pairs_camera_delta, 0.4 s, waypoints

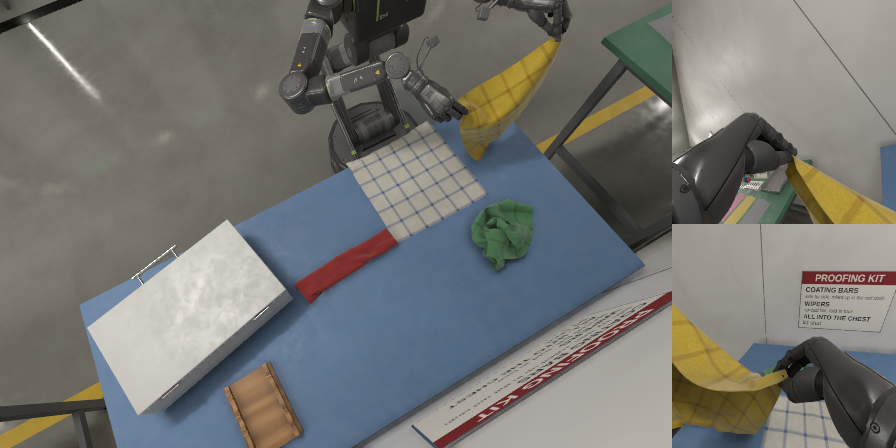R 354 -317 1085, 75 28 60, 28 69 -67, 0, tips 17 50 120, 26 57 126, 6 46 121, -10 43 56, -22 42 51. L 556 -476 950, 66 57 48, -57 -3 82, 0, tips 17 -44 125, 27 -48 125, 6 -46 125, -10 -43 56, -22 -42 51. Base. Camera 2019, -6 -38 -92

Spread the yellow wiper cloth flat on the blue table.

R: position x=-25 y=+0 z=-40 rotation rx=-11.6 ry=-5.9 rz=+1.5 thumb thumb_x=+1 thumb_y=+15 thumb_z=-8 index index_x=-5 index_y=-15 index_z=-7 middle middle_x=+0 middle_y=-3 middle_z=-2 ring ring_x=+0 ring_y=+0 ring_z=+0 little little_x=+1 little_y=+0 little_z=+0 | L: position x=+4 y=-1 z=+11 rotation rx=+0.0 ry=+3.8 rz=+11.9 thumb thumb_x=+2 thumb_y=-32 thumb_z=-15 index index_x=-8 index_y=+14 index_z=-6 middle middle_x=-2 middle_y=+13 middle_z=-9 ring ring_x=+0 ring_y=+0 ring_z=+0 little little_x=+1 little_y=+1 little_z=+1 | base forward=+0 left=+0 turn_left=+0.0
